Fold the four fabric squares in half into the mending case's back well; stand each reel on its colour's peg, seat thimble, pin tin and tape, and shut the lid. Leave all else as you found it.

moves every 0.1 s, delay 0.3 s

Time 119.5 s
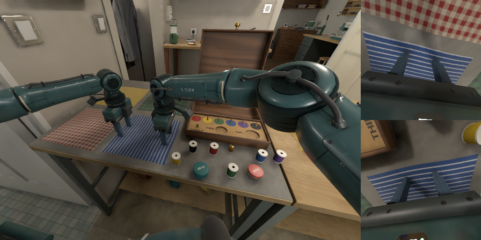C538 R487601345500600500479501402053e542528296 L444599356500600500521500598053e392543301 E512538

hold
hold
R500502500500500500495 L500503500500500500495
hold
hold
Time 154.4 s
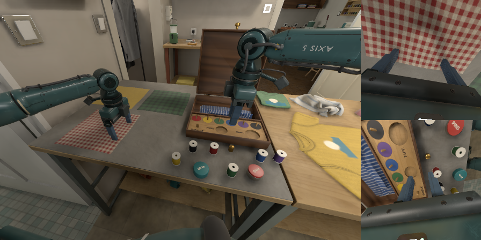C538 R543572338500600500479500402033e594513282 L442599356500600500521500598098e391546301 E512538

L525502494
L525502495
L526502495
L526502494e512498509
L525502494
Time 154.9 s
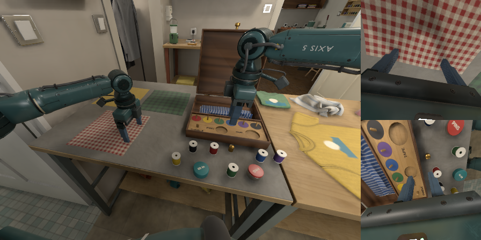C538 R543572338500600500479500402033e594513282 L454599354499600501521500598098e397546305 E512538

L524502495500501499503
L524502495
L524502495500500500497
L523502495
L522502495
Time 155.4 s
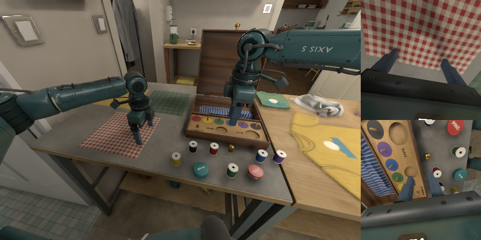C538 R543573338500600500479500402033e594513282 L467600351500600500521500598101e403546310 E512538

L521502495
L520502496
L519502496
L518502496
L516502496500500499503
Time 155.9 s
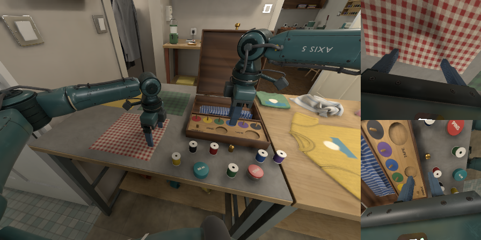C538 R543573338500600500479500402033e594513282 L478600348499600500521500598098e411547315 E512538

L515502497
L512502498e510499504
L508502498500500500497e507496503
Le502497501
hold
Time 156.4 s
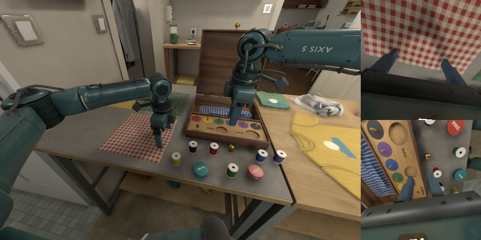C538 R543573338500600500479500402033e594513282 L486600347500600500521500598101e417547317 E512538

hold
hold
hold
R499500500 L501500500500500500503
L501498500
R497500500 L500496500
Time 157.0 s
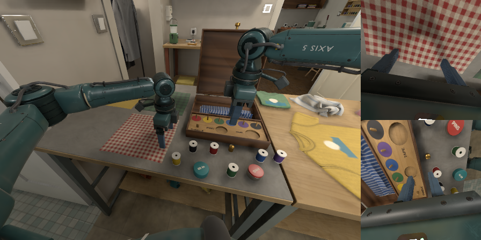C538 R543572338500600500479500402033e594513282 L488599346500600500521500598098e418546318 E512538

R496500501 L499494500
R495500501 L499493500
R494500501 L499493500
R492500500 L498493501
R490501501 L496494501500500500497
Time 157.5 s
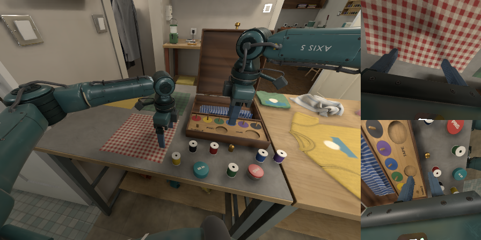C538 R542572338500600500479500402033e593513282 L488598346500600500521500598101e418545318 E512538

R488501502 L494494501
R485501502 L492494502500500500490
R481501502 L487493503
R476503503 L482494504500500500489
R471504504499500500500 L477494505
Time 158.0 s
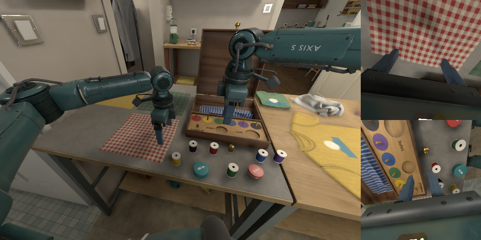C538 R537572339500600500479500402033e590513284 L486594347500600500521500598098e417544317 E512538

R467505504 L473494506500500500486
R465506504 L471495507
R464506504 L471496507500500500489
R466507504 L473497507
R467507504 L474498506499500500494
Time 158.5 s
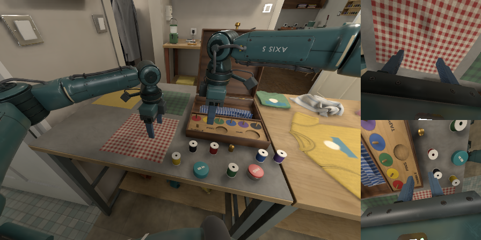C538 R524574340500600499479499402033e579514289 L476591349500600500521500598071e410543314 E512538

R471508504 L477499505
R474508504 L479500505500500500495
R478509504 L481501504
R480509503 L481501504500500501495
R483510503 L482501504
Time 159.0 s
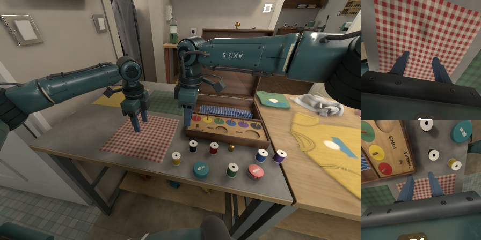C538 R506578342500600500479500402033e564517294 L462589352501600500521500598054e401543309 E512538

R484512503 L483501504500500500496e492497493
R485513503 L484501504
R486513502 L484501503
R489512502 L486502503
R490512503 L487503503500500500496
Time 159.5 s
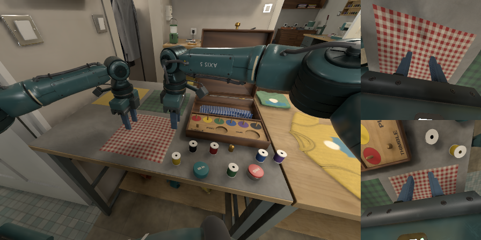C538 R496583344500600500479500402033e553521295 L452590355500600500521500598040e396543305 E512538

R491512502 L489503503
R492511501 L490503502
R493510501 L491503502
R495509501 L492502502
R497505501 L495501501
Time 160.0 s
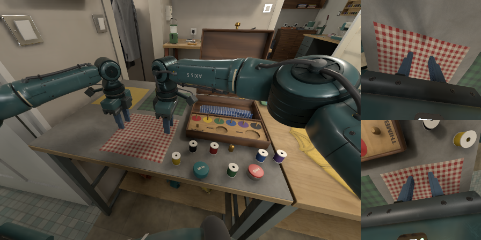C538 R489589345500600500479500402033e546526296 L445591356500600500521500598036e393543302 E512538

hold
hold
hold
hold
R500503501 L501504500
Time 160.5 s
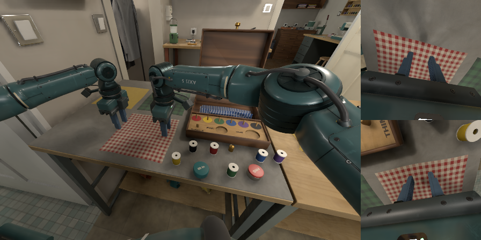C538 R487593346500600500479500402033e544529296 L442592357500600500521500598036e392544301 E512538

R500507501 L501507501
R500509501 L500509501
R500510501 L500509501
R500509501 L500509501
R500508501 L500509501
R500507500 L500507501
R500507500 L500506500
